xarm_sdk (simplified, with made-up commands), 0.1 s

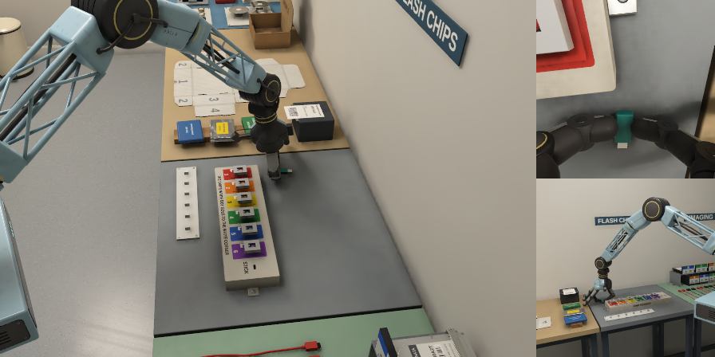R 857 225 9, 18 -3 -98, 50 87 7, 12, tips 0 -20 158, 30 115 165, 0 15 160, -30 118 163. Camera 258 -768 899, 39 68 -62, 87 -49 1
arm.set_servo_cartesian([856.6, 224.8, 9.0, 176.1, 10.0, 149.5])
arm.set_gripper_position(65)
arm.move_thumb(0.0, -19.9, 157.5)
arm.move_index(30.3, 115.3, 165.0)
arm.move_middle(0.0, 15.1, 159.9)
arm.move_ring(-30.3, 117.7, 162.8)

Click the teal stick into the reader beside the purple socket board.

arm.set_servo_cartesian([856.7, 225.0, 18.7, 176.1, 10.0, 149.5])
arm.set_gripper_position(0)
arm.move_thumb(0.0, -16.6, 156.7)
arm.move_index(30.3, 112.8, 166.8)
arm.move_middle(0.0, 11.0, 158.0)
arm.move_ring(-30.3, 109.7, 168.9)
